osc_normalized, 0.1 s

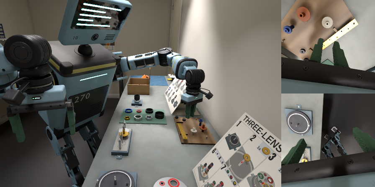R 420 -369 269, 0 0 -100, -60 -80 0, 110. L 586 253 116, 0 0 -100, -37 -93 0, 24. Base. Camera 836 -526 514, -56 76 -34, 81 59 1

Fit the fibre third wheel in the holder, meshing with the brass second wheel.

[0.000, 0.000, 0.000, 0.000, 0.000, 0.000, -1.00, 0.100, 0.104, -0.032, 0.001, -0.001, 0.063, 0.57, 0.000, 0.000, 0.000]
